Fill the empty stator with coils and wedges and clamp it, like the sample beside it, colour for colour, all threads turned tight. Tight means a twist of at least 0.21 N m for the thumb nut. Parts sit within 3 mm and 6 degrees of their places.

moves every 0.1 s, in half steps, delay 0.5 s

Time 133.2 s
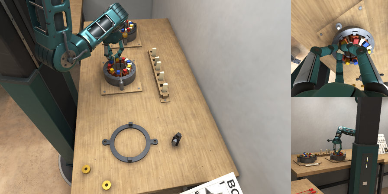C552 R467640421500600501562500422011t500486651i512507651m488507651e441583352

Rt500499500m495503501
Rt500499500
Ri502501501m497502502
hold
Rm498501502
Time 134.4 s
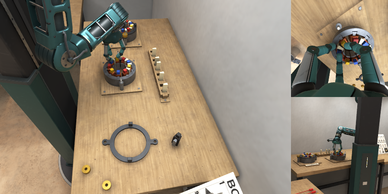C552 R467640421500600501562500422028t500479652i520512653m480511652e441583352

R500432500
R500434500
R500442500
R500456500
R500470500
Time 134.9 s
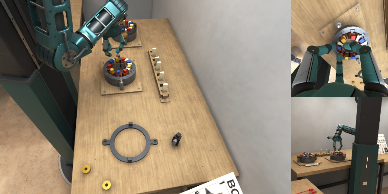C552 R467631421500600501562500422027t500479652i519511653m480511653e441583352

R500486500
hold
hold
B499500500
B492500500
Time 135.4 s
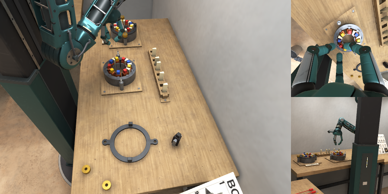C552 R467615421500600501562501422026t500479652i519511652m481511653e444584356

B479500499
B464500497
R490498501 B451500496
B443500495
B440500495
B441500495
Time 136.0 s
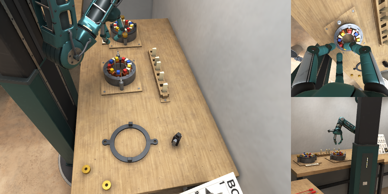C552 R466615421500600501562501422026t500479652i519511652m481511653e440584357

B446500496
B457500497
B470500498
B485500499
hold
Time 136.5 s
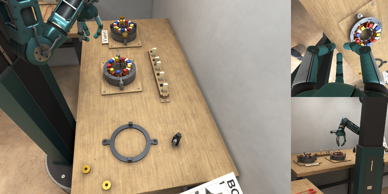C552 R438615424501600501561500421026t500479652i519511652m481511653e411584360

hold
hold
hold
hold
hold
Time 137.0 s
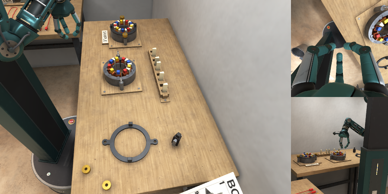C552 R421615426501600501560500420026t500479652i519511652m481511653e398584362

R498506499e500506500
R503520499e500520500
R504538500e500534500
R502550501e499540497
R498550499e498542496
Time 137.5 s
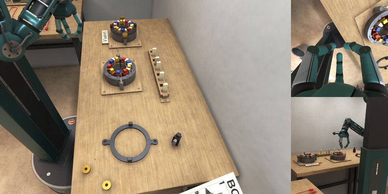C552 R422615426500600501561500420026t500479652i519511652m481511653e398584362

R498546499e498542496
R500542500e500542500
R500540500e500542500
R500532500e502544504
R500516500e504532505
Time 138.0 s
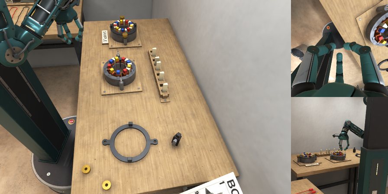C552 R422624426500600501561501420026t500479652i519511652m481511653e397592361

hold
hold
hold
R501502498
hold
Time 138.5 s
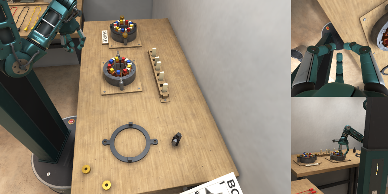C552 R422634426500600501561500420026t500479652i519511652m481511653e398602362

R508500502500502500500
R519500507500504500500
R539498512500508500500
R560498517500512500500
R585496509500514500500
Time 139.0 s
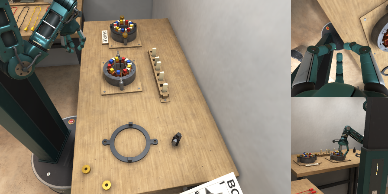C552 R422634426500600501561500420026t500479652i519511652m481511653e398602362

R606494494500516500500
R622494487498516499500
R629496491498512499500
R632498498
R633498503501502498500
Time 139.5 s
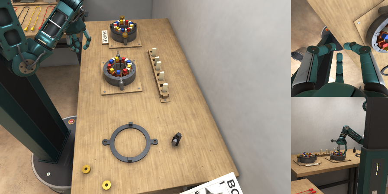C552 R430633428500600501556501417026t500479652i519511652m481511653e401603367

R634500506502498497500
R633502508500494496500
R632504502499490497500
R631506499498486499500
R628508497497482501500
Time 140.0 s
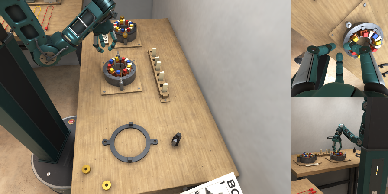C552 R461632426500600501547501412026t500479652i519511652m481511653e418603381

R619510499497482501500
R598508500500486500500
R572506501501488498500
R545504499499492497500
R524502498498496499500
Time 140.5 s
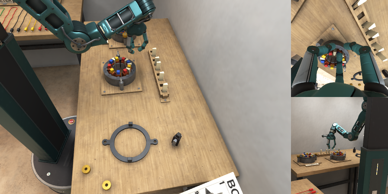C552 R497633427500600501552501415026t500479652i519511652m481511653e446593389

R512502500500498500500
hold
hold
hold
hold
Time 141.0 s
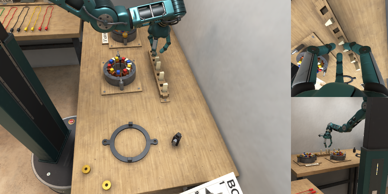C552 R521635427500600500563500422026t500479652i519511652m481511653e469573394

R500506500
R500512500500498500500
R500522500500496500500
R500532500500494500500
R500536500
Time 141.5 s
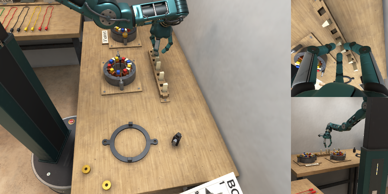C552 R522635427500600500563500423026t500479652i519511652m481511653e470572394

R500534500t500502500i498499500m503498500
R500526500t500505500i496498500m505497500
R500516500i496498500
R500508500t500505500i496497500m505497499
Rt500505500i496497500m505497499
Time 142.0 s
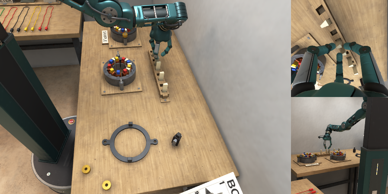C552 R522641427500600500566500425026t500479652i519511652m481511653e472570394

Ri496497500m504498500
Rt500503499i496498498m504498498
Rt500510495i487492492m514492492
R500498500t500517490i479488485m522487484
R500486500t500515491i482490488m519489487
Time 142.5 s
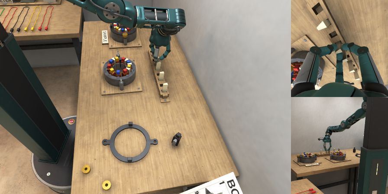C552 R522646427500600500566500425014t500485652i514508653m487507652e473567395

R500470500t500509495i490494494m512493492
R500450500t500510495i489494494m513492492
R500432500t500511494i488493493m514491491
R497426498500502500500i487493492m515491490
R494430494500508500500t500513493i485491491m517490489
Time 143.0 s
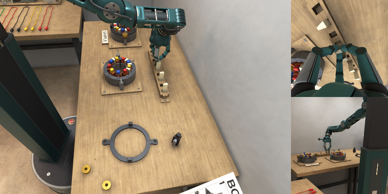C552 R522644427500600500566500425007t500488651i510506651m490506651e473568395

R483446485500524500500t500515492i483490489m519488487
R468464476500542500500t500517490i481489486m522487484
R446480458500556500500i481489487
R426488444499568502500m521487485
R411492435499580502500m522487484
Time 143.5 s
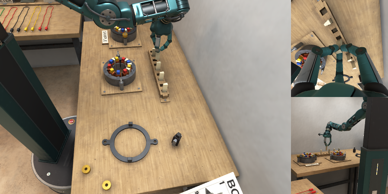C552 R521628427500600500564500423007t500488651i510506651m490506651e469573393

R403496428500590500500
R403502428500592500500
R407506430500590500500
R421508441500578500500
R437508453500564500500t500517490m522486484
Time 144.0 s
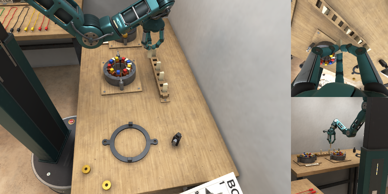C552 R506622415500600500516500401006t500488651i510506651m490506651e450591384

R459506468499544502500
R476504481499526502500m522486483
R489502491500512500500t500513493i487492492m517489489
R497500498500504500500t500512494i488493493m515489490
R500500500m515489490
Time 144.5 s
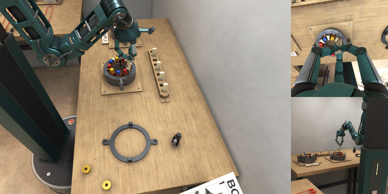C552 R484623399501600500445501417006t500488651i510506651m490506651e420603376

Rm515489490
Ri488493493m515489490
Rm515489490
Ri489493494m515489490
Rt500512494m514489490
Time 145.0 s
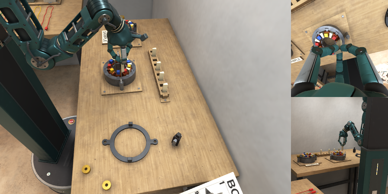C552 R480624396500600501435501424007t500488651i510506651m490506651e415603375

R500502500m514489491
R500508500m514489491
R499516497502502501500t500511494i489493494m514489491
R499526497504502500500i490493494m514489491
R499532497504502500500i490494494m513489491
R498530499m513490491
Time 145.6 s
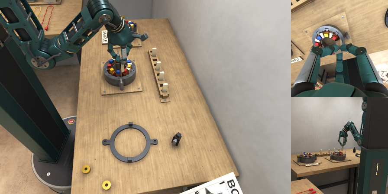C552 R480624396500600500435500424007t500488652i510506651m490506651e415603375

R500524500i491494494m513490491
R501514503m513490491
R499504506i491494495m513489491
R497500510i490494494m513489490
R495500513i490493494m513489490
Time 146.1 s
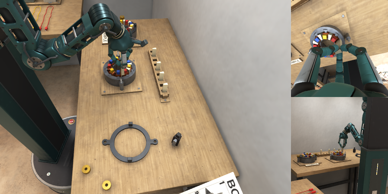C552 R480630396499600503434502425007t500488652i510506651m490506652e411604374

R496500511i490493494m513489490
R498500508i490493494m514489490
R498504503t500512494i489493494m514488490
R500510500i489493494m514488490
R501516498i489493494m514488490
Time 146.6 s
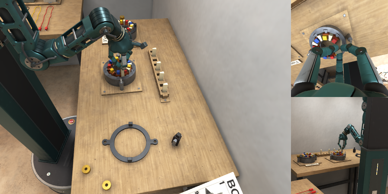C552 R480632398499600503434502425007t500488652i510506651m490506651e410604374

R501520498i490493494m514488490
R499522497i490493494m514488490
R499524497498500499500i490493494m514488490
R501520498i490493494m513488490
R500514500t500509495i492495496m511490493
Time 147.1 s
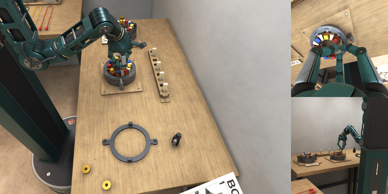C552 R479634398499600503434502425007t500488652i510506651m490506651e409604374

R500508500t500504498i497498498m504496497
Rt500499500i501500500m499500500
hold
Rt500498500i501501500m499501500
Rt500498500i502501500m498501500
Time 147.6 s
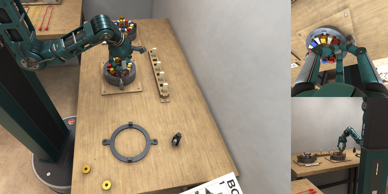C552 R480639398500600502434501425007t500488652i510506651m490506651e406604374

Rt500494500i505503500m495503500
Rt500493500i505503500m493504500
Rt500492501i505503501m493504501
Rt500494501
Rt500495501m498501501
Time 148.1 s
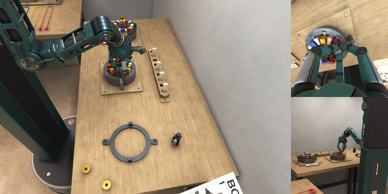C552 R480640398500600502434501425011t500486652i512507651m488507652e406604374

hold
Rm499501501
Rt500499501
Rt500500501
Rt500501501m499501501
